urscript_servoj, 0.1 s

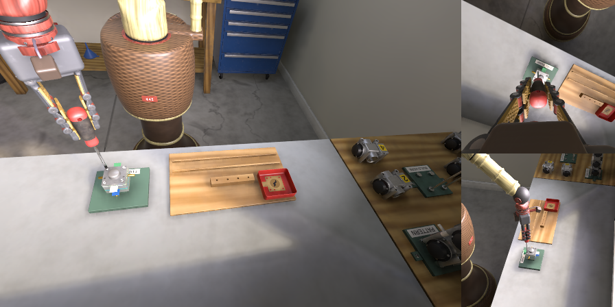R joints 6 9 29 91 1 49 142, 591 -57 251, 2 1 -100, -52 86 0, 30. Torso joints 263. Camera 952 172 601, -61 17 -77, 12 98 13
servoj([0.1091, 0.1646, 0.5117, 1.5881, 0.0146, 0.8564, 2.4795])
rq_move(196)
set_torso([0.263])

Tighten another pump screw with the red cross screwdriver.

servoj([0.1150, 0.1648, 0.5025, 1.5777, 0.0226, 0.8842, 1.9696])
rq_move(213)
